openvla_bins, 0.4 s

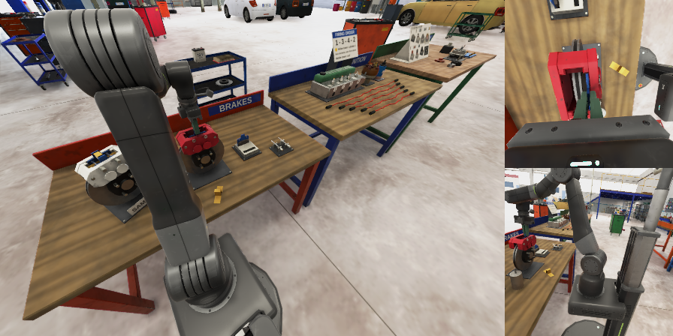R -242 -163 730, 0 69 73, 54 61 -57, 4. Base. Head -36 47. Camera 713, 0 -68 -73

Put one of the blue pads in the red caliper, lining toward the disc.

128 131 130 128 128 128 0 128 128 128 128 128
